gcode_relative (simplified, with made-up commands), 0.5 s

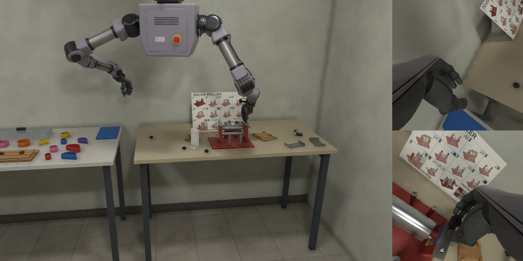R 351 -422 161, -1 -2 -100, 96 29 -2, 35, tips 15 21 124, 23 72 125, 5 72 126, -11 40 66, -27 37 59. L 318 385 311, 1 0 -100, -94 34 -1, 31, tips 15 -24 124, 23 -70 125, 5 -70 125, -13 -70 121, -33 -71 109. Base. Camera -1744 -383 822, 93 13 -34, 14 -99 0

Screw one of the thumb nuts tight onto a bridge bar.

T1 G91 G1 X-0.7 Y-1.5 Z0.0 A0.3 B0.0 C56.0 S35.5
T2 G91 G1 X0.0 Y0.0 Z0.0 A0.0 B0.0 C0.0 S31.0
